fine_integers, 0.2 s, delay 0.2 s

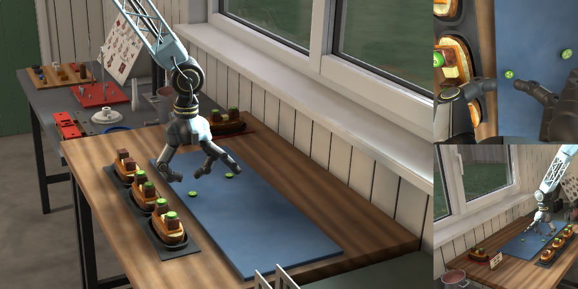R 749 -25 63, 1 0 -100, 99 -11 1, 29, tips 0 -27 158, 30 125 157, 0 25 161, -30 124 157. Base. Camera 126 -1288 800, 44 79 -42, 87 -49 0
74940,-2469,6299,23298,20926,116,2899,0,-2738,15772,3034,12474,15700,0,2491,16061,-3034,12400,15701,0,0,0

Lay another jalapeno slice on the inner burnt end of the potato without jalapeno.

76018,-3038,4652,23252,20883,215,2916,0,-2706,15799,3034,12407,15742,0,2437,16050,-3034,12394,15698,-8,0,1
